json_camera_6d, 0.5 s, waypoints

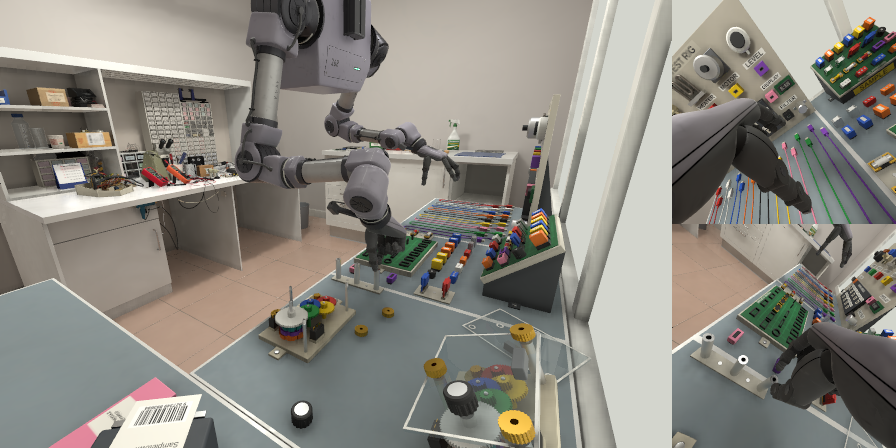R 102 92 719, 1 95 32, 55 -27 79, 9, tips 16 30 124, 22 63 126, 5 43 74, -11 40 66, -27 38 59. L 384 -163 1122, 21 96 18, -81 7 58, 96, tips 15 12 123, 26 -105 124, 5 -106 125, -16 -106 122, -40 -102 103. Base. Camera 391, -1 -95 -31
{"right": {"position": [0.102, 0.092, 0.719], "rotation": [-0.838, -0.168, 0.519, 0.545, -0.269, 0.794], "gripper": 0.009, "thumb": [0.016, 0.030, 0.124], "index": [0.022, 0.063, 0.126], "middle": [0.005, 0.043, 0.074], "ring": [-0.011, 0.040, 0.066], "little": [-0.027, 0.038, 0.059]}, "left": {"position": [0.384, -0.163, 1.122], "rotation": [-0.547, 0.271, -0.792, -0.810, 0.071, 0.583], "gripper": 0.096, "thumb": [0.015, 0.012, 0.123], "index": [0.026, -0.105, 0.124], "middle": [0.005, -0.106, 0.125], "ring": [-0.016, -0.106, 0.122], "little": [-0.040, -0.102, 0.103]}, "base": [0.000, 0.000, 0.000]}

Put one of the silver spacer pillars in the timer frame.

{"right": {"position": [0.102, 0.114, 0.726], "rotation": [-0.838, -0.165, 0.519, 0.545, -0.268, 0.794], "gripper": 0.008, "thumb": [0.016, 0.030, 0.124], "index": [0.022, 0.064, 0.126], "middle": [0.005, 0.043, 0.074], "ring": [-0.011, 0.040, 0.066], "little": [-0.027, 0.038, 0.060]}, "left": {"position": [0.384, -0.163, 1.122], "rotation": [-0.546, 0.271, -0.793, -0.810, 0.071, 0.583], "gripper": 0.096, "thumb": [0.015, 0.012, 0.123], "index": [0.026, -0.105, 0.124], "middle": [0.005, -0.106, 0.125], "ring": [-0.016, -0.106, 0.122], "little": [-0.040, -0.102, 0.103]}, "base": [0.000, 0.000, 0.000]}
